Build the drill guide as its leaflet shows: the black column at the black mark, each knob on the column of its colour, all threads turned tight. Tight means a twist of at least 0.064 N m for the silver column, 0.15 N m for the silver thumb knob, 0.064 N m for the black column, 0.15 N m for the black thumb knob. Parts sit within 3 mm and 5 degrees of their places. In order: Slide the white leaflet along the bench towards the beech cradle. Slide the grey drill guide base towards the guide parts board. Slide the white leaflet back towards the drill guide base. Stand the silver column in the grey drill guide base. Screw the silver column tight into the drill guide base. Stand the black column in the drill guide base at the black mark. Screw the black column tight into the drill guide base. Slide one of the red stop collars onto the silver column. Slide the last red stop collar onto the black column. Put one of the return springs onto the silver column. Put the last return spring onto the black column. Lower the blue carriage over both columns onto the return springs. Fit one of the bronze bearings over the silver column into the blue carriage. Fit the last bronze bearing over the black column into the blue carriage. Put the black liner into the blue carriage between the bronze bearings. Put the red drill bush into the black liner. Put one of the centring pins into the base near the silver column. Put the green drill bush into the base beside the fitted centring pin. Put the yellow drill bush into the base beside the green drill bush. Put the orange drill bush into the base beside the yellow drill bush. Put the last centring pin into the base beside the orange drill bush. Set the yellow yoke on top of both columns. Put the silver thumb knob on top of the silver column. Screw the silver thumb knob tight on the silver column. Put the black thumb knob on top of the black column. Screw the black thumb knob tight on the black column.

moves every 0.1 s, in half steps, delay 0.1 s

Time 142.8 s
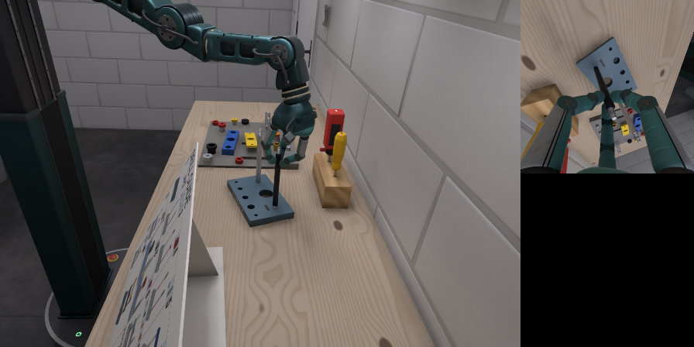C530 R516598434479596518426472561009t500487652i512507652m489506652e455530462

R498500500500508500500t500512494
R496500501500550500500
R496500499500594502500
R494500499500614502500m514492492
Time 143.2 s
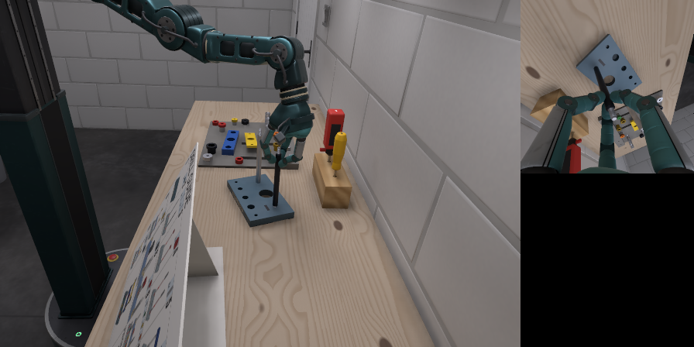C530 R516598434484596523444472578009t500488652i512507652m490506652e455531462

R494500501500618500500t500514493i484490490m515491490
R493500504500618500500t500516492i482489488m517490489
R495500503500618502500i481488488m518489488
R495500505500618502500
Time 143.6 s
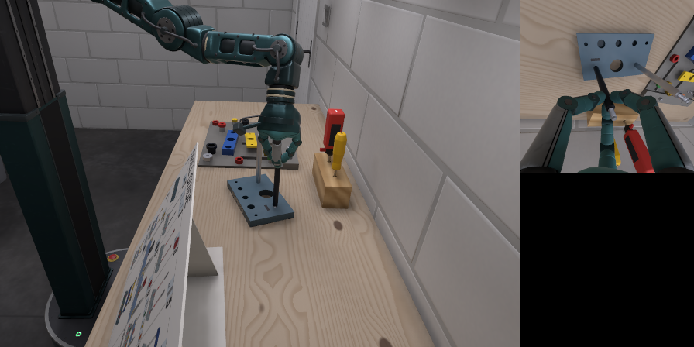C530 R515598433508596527524471593008t500488652i511507652m490506652e455531462

R496500507500618502500
R497500507502618500500
R498500509502618500500
R500500508502618501500
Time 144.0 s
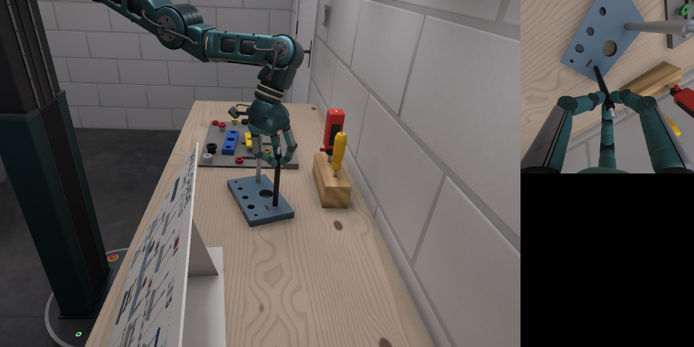C530 R515598434528596508591471530008t500488652i511507652m490506652e455531462

R502500508502618501500
R504500507502618500500
R504500507501618498500
R505500505501618498500
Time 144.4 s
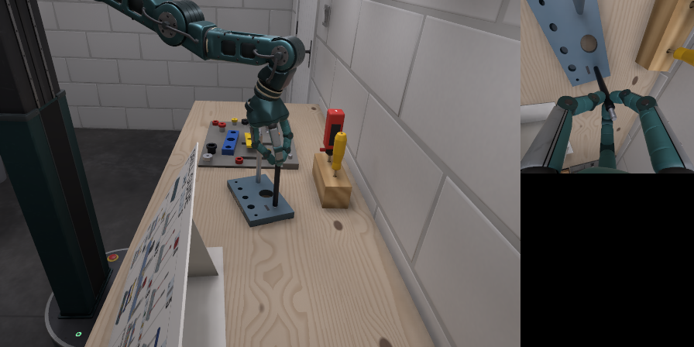C530 R515598434525596487586472458008t500488652i511506652m489506652e456528462

R507500504502618500500
R507500503502618500500
R507500503500618498500
R506500501500618498500
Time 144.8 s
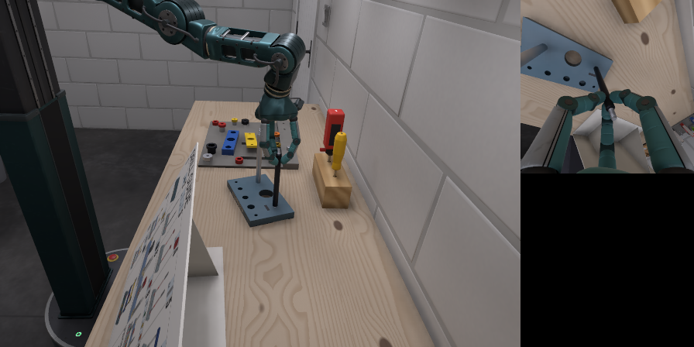C530 R515598434503596471511471405008t500488652i511507652m489506652e456528462

R506500499500618498500
R506500499500618500500
R505500497500618500500
R503500495500618498500
